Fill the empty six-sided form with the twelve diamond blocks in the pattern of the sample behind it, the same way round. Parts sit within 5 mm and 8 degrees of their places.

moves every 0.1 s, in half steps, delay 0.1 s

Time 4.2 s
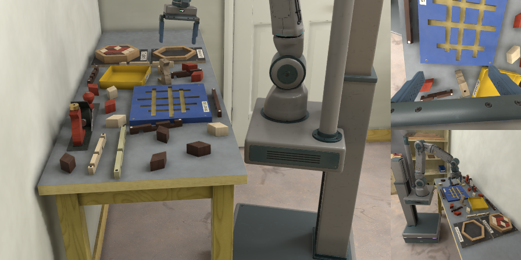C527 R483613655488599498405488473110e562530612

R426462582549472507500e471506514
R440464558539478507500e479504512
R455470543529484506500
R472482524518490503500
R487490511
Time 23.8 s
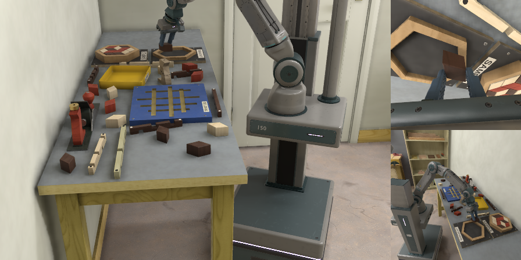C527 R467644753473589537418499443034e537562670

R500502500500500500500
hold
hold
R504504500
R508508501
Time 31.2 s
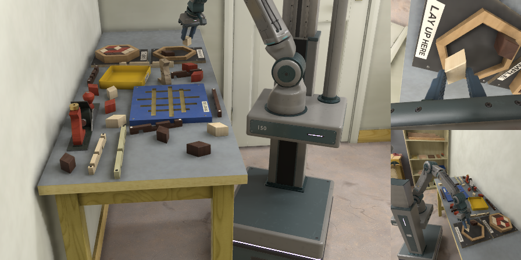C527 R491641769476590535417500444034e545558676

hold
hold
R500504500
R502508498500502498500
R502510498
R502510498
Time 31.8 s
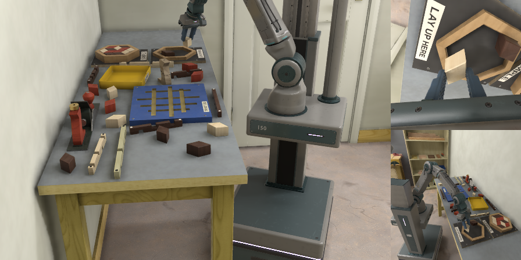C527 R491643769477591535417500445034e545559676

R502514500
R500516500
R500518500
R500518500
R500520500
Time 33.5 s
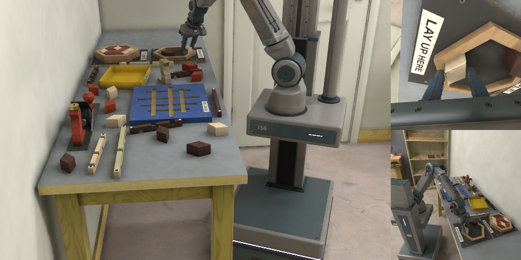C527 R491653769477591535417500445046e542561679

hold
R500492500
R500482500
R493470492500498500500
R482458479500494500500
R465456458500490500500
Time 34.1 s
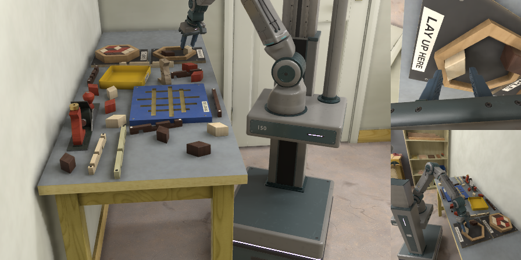C527 R491650768477591535417500444046e543560678

R447464436502488500500
R434476419502486500500
R430486413500484502500
R428492413500484502500
R428496413500484502500
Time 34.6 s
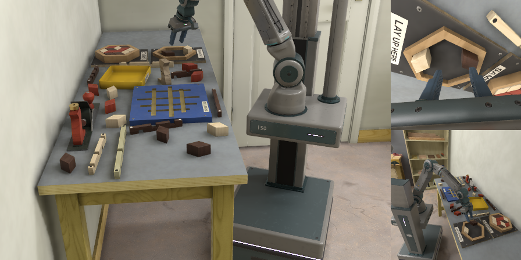C527 R477642752472590533424500435046e545557668

R427498411500484500500
R430500413500484500500
R430502413500484502500
R430502413500484502500
R430500413500484502500
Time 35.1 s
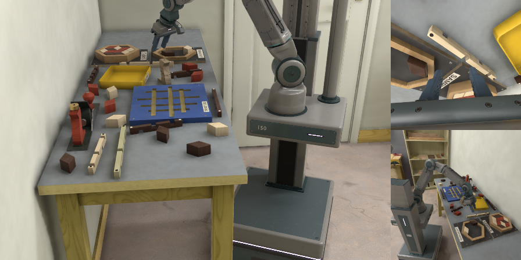C527 R459641729467590529434500425046e542558660

R429500411500484502500
R429500411500484500500
R430500413500484500500
R430500415500484502500
R430500413500484502500
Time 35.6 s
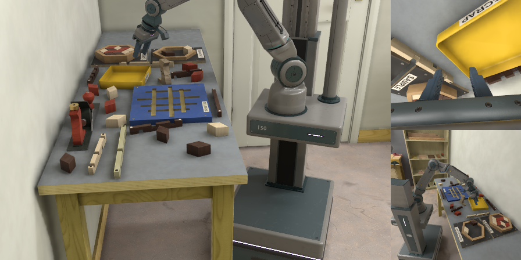C527 R440641706463590525445500416046e536561653

R429500411500484502500
R430500413500484502500
R430500413500484502500
R430502413500484502500
R430506413500484502500
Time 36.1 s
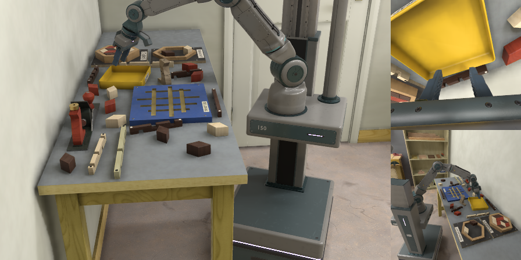C527 R422641683458589519458500409046e528568646

R432508415500484502500
R436510420500486502500
R443516428500486502500
R458520445500490500500
R476522470500494500500
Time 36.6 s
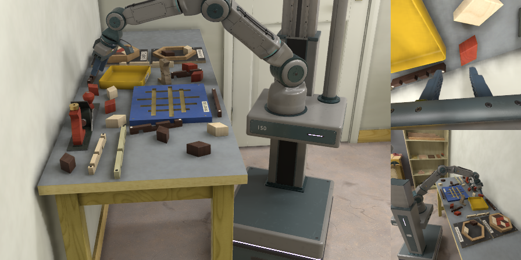C527 R405644661455588514470500404046e517579641

R489516489
R498508498
hold
hold
R500498500
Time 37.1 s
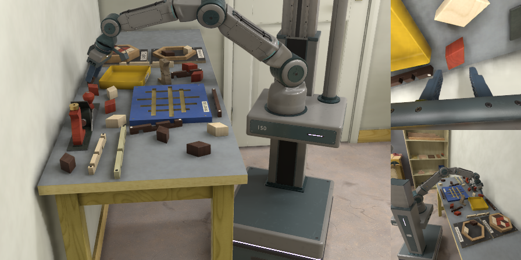C527 R402647657455588513473500404046e514582640

hold
R500500500
R500508500
R500518500
R500530500
R500534500500500502500
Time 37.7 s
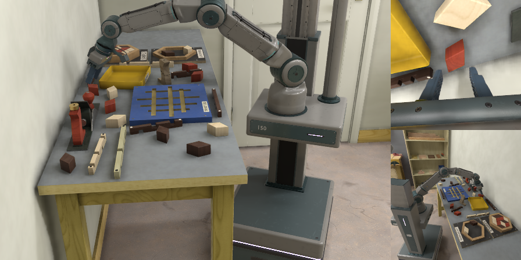C527 R401650657455588513473500404046e514583639

R500532502
R500522500
hold
hold
hold
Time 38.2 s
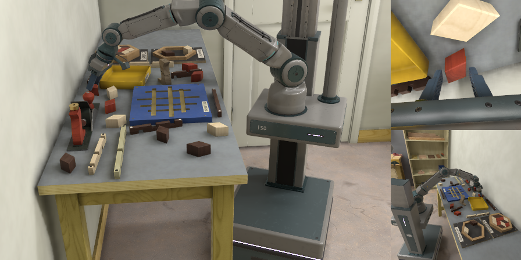C527 R401655657454588513473500404046e513584639

R500500502500500500485
hold
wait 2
R500498500
R500490500
R500476500
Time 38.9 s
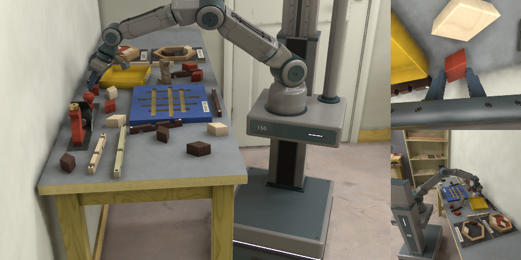C527 R401655657454588513473500404034e513584639

R504456506500510500500
R509442515500520500500
R523436534500528500500
R534440558500534500500
R546452575500538500500
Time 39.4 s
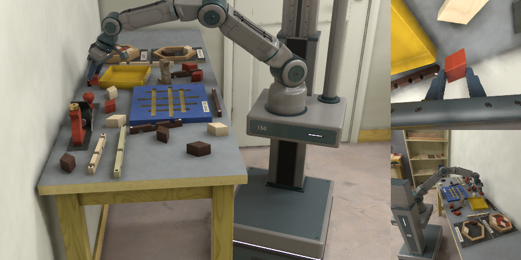C527 R404644661456588518461500408034e516581638

R550466583500540500500
R552478586500540500500
R554486586500538498500
R554494588500538498500
R554496588502538500500
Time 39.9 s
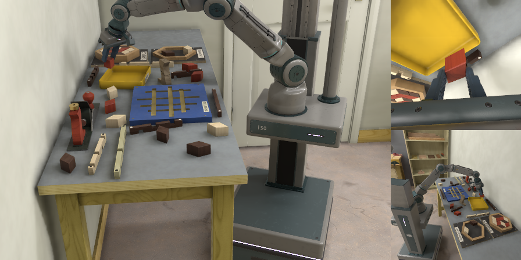C527 R416636682465588532432500427034e521575639

R556498588502538500500
R556500586500538500500
R556500588500540500500
R556500586500540500500
R556500586500538498500
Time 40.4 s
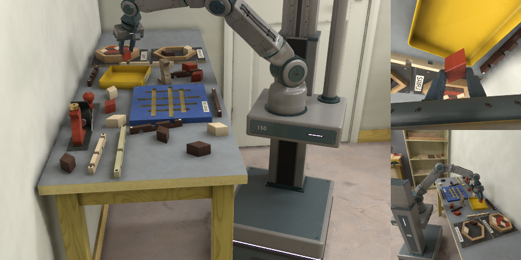C527 R431635705478588542411499455034e522573642

R556500586500538498500
R556500586502538500500
R556500584502538500500
R556500586500538500500
R556500586500540500500
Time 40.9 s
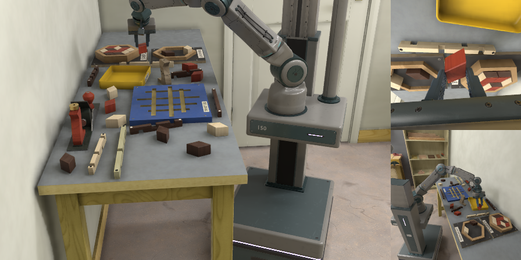C527 R444635725492588547401500484034e520575648

R556502584500540500500
R558504584500538500500
R556506584500538500500
R556510582500538500500
R549516573500534500500
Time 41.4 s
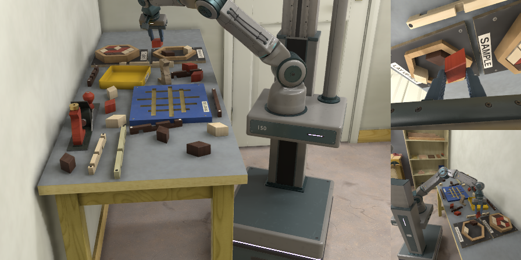C527 R460636750511588546403500523034e515580659

R543522561500528500500
R527524538502520500500
R513522519502510500500
hold
hold
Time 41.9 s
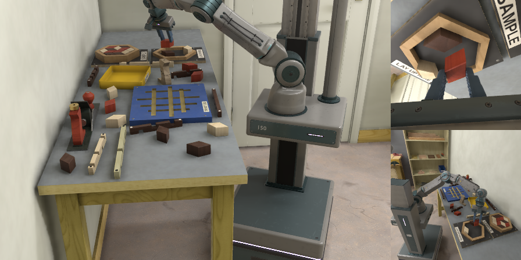C527 R469641763521588543410499544034e511585668

R500500500
hold
hold
R500502498
R500506498500502498500
R500512498
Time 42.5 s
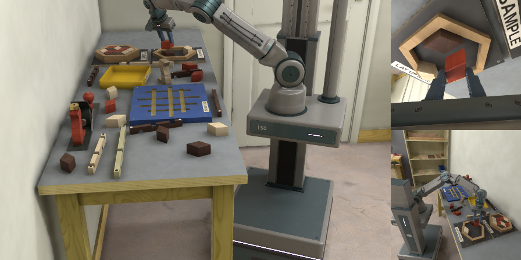C527 R469642763521588543410499544034e511586668

R500516500
R500518498
R500520498
R500522500
R500520500
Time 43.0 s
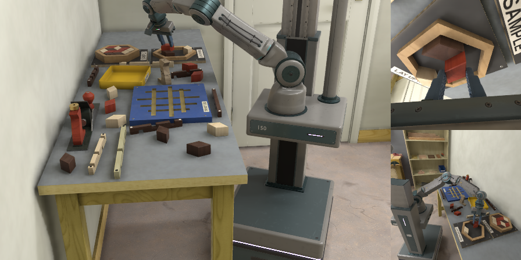C527 R469647763522588543411500545034e510587668

R500520500
R500518498
R500516500
R500510500
R500506500
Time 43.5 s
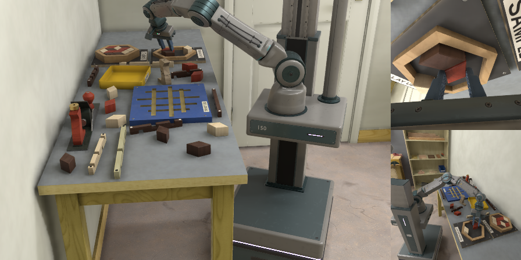C527 R469652763522588543411500545034e509589668

hold
hold
R500502500500500500512
hold
R500500500
hold
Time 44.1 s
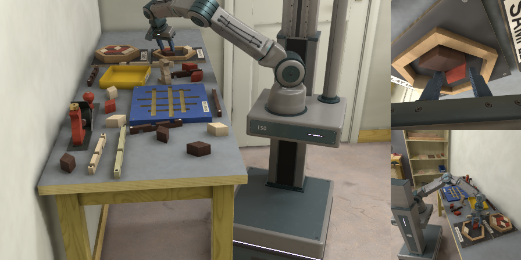C527 R469652763521588543411500545046e508589668

R500492500
R500482500
R497470490500496500500
R488458471500490500500
R476456444498484500500
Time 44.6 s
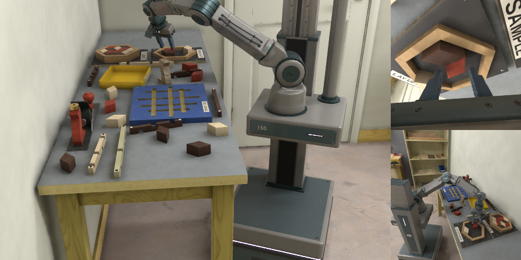C527 R469648762521588543410500543046e509588667

R464466418498480500500
R457480401500478500500
R454488393500478500500
R456492395500478500500
R456496395498478500500
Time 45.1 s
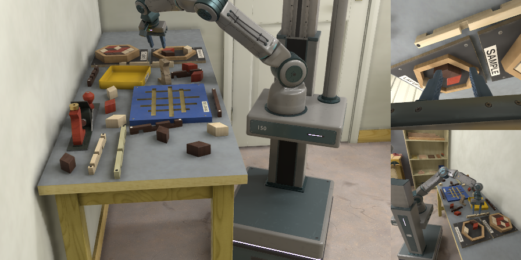C527 R459641739512588546403500526046e514580653

R456500393498476500500
R454500395498476500500
R454500395500478500500
R454500393500478500500
R456500393498476500500
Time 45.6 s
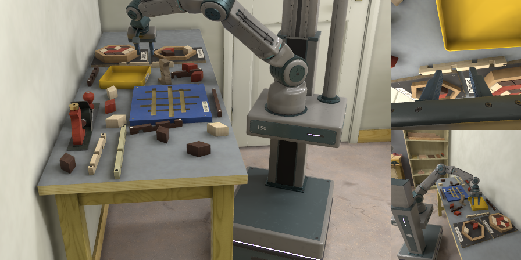C527 R447641711502588547400500505046e519577639

R456498395498476500500
R456500395498478500500
R454500393500478500500
R454502393500476500500
R456504393498476500500
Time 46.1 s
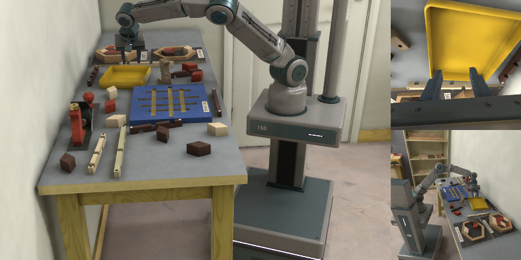C527 R436641683493589546401500484046e522577628

R456504395498478500500
R456504395498478500500
R459512399498478500500
R463518410498480500500
R471520434500484500500
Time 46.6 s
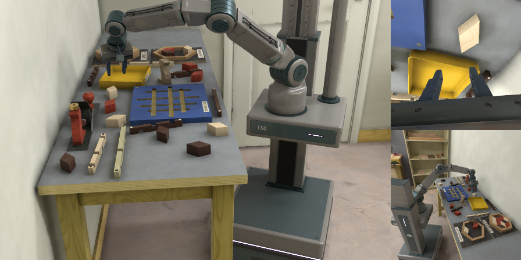C527 R425643656484589542407500464046e521582621

R483522461500490500500
R495518484
hold
R500502500
hold
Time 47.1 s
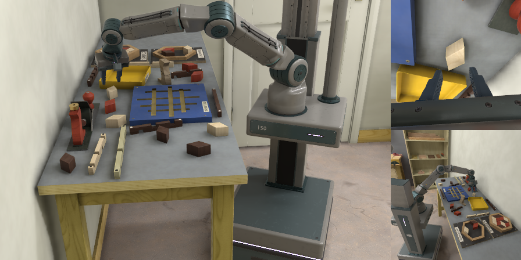C527 R422647648481589541409500459046e520586618

hold
hold
R500508502
R500518502
R500530500
R498534498500500502500
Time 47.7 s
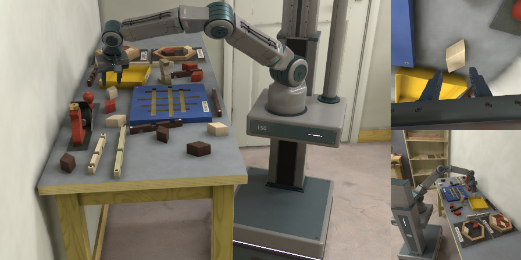C527 R422649649482589541409500459046e520586618

R500532500
R500522500
R500510500
hold
hold
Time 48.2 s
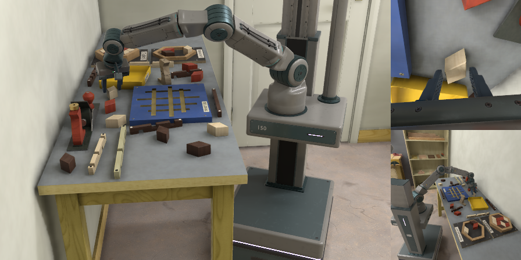C527 R421655649481589541409499459046e519588616

hold
R500500500500500500486
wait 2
R500500500500500500496
R500494500
R500484500
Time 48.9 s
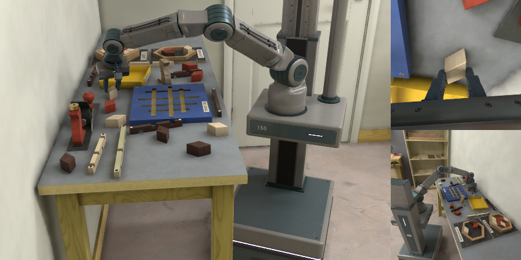C527 R421655649481589541409499459034e519588616

R502464504
R505444512
R510434531500498500500
R518432559500496500500e520462523
R528444582500496500500e524456530
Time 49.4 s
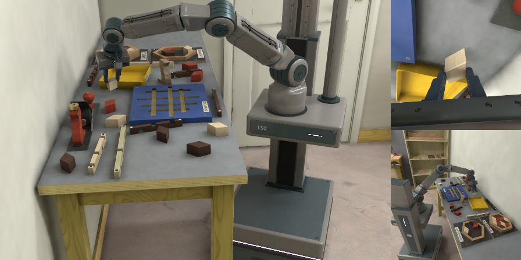C527 R422645651480589541409499458034e521584619

R533458594500496500500e525456536
R535474602
R536484606502496500500
R534492606502496500500
R536496604500496500500
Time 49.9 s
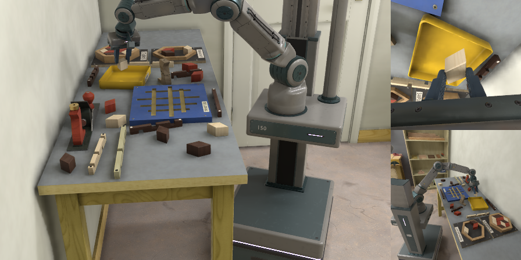C527 R430635676479589540411500455034e527573629

R536498604500496500500
R536498606500496500500
R536500606
R536500606500496500500
R536500604
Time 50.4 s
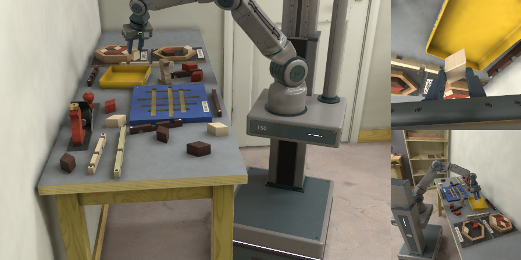C527 R439635701478589539412500452034e529567641

R536498604500496500500
R536498606500496500500
R536498606500496500500
R536500606500496500500
R536502604
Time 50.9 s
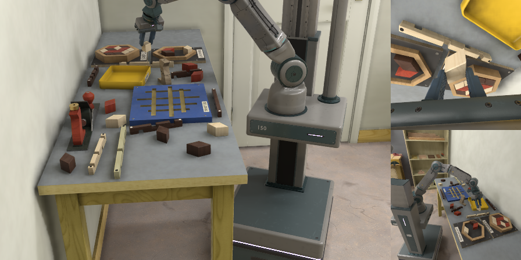C527 R449635731477589538414500449034e530565655

R536504606500496500500
R536508604500496500500
R535514600500496500500
R530522586
R521524563500498502500
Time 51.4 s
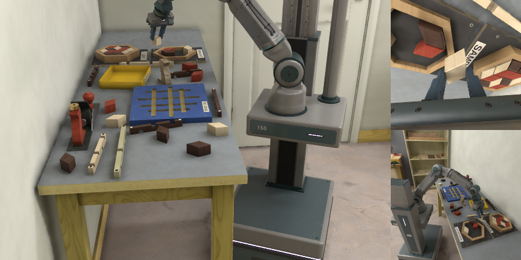C527 R457636756476590537416500446034e529568672

R512526533
R505518512
hold
hold
hold
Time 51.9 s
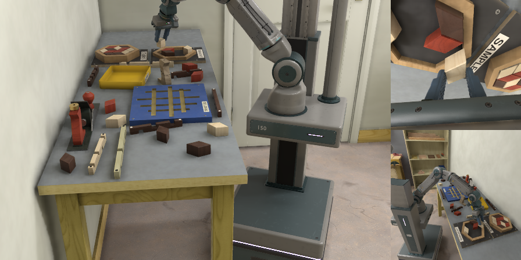C527 R461642767475589537417499445034e528570678

R500504498502498498500
R500510498
R500516498
R500516500
R500518500
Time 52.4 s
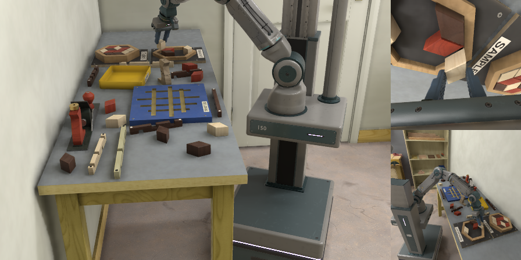C527 R461644767475589537417501444034e528570678

R500520500
R500520500
R500520500
R500520500
R500520500
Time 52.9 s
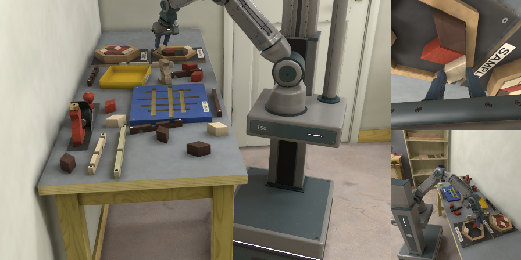C527 R461650767475589537417501444034e526571678

R500514500
R500510500
hold
hold
hold
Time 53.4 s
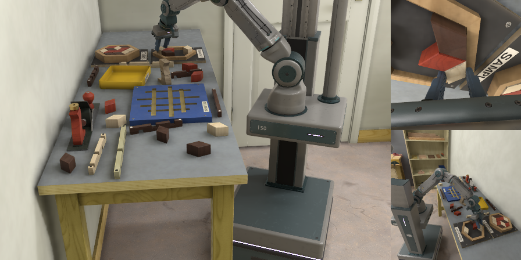C527 R460653767475589537417500444034e526572679

R500500500500500500512
hold
hold
hold
R502494500
R502482500
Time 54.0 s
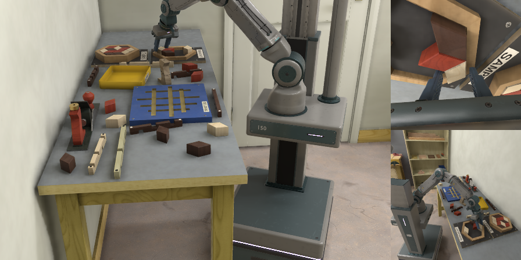C527 R460653767475589537417500444046e526572679

R497468486500496500500
R490454467500486500500
R481454437500476500500
R475464410500468500500
R470478390500464500500
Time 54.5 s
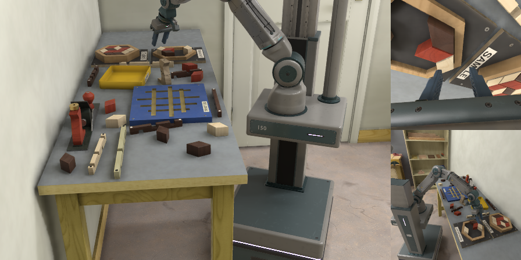C527 R458644758471589534424500435046e530568676

R469486382500464500500
R469494382500464500500
R469498382500464500500
R470498384498464500500
R470498384498464500500
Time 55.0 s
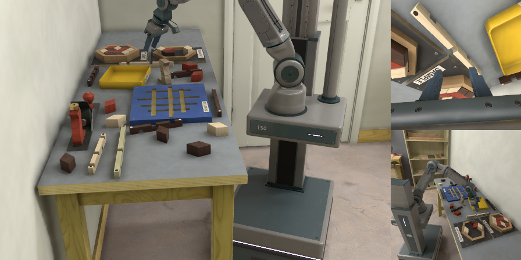C527 R450641728461589523450501413046e539560666

R470500384500464500500
R469500382500464500500
R471500382498464500500
R471498382498464500500
R471500382500464500500
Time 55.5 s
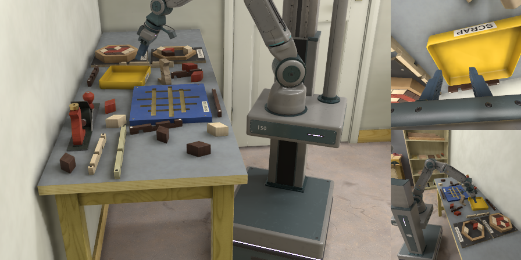C527 R443641697456589509480500402046e544557660

R471500382500464500500
R472500384498464500500
R472500384498464502500
R473500382500464502500
R473500382500464500500
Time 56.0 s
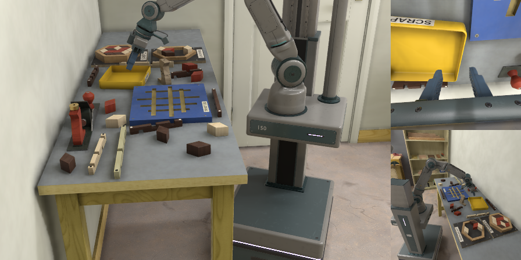C527 R436641669455589495510500400046e543557656

R474500384500464500500
R474500384498464500500
R476502383498464500500
R474506384498464500500
R476512389500466500500
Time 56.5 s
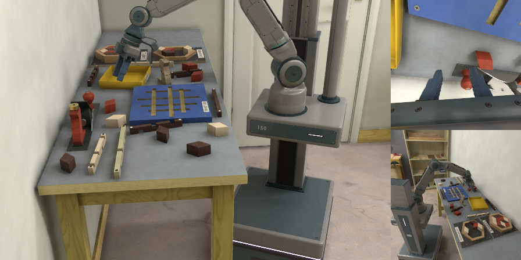C527 R429641635460589480544500410046e537561650

R479516399500470502500
R485518425500476502500
R491520459498486500500
R497518482498494500500
hold
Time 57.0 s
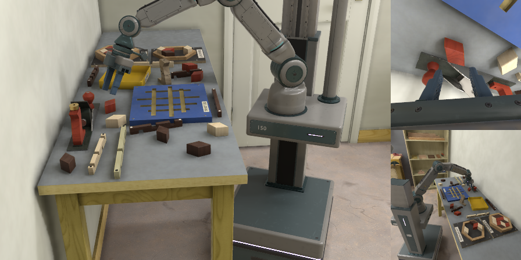C527 R425646616465589472562500422046e528567646

hold
hold
hold
R498510500
R498522500
R498536500
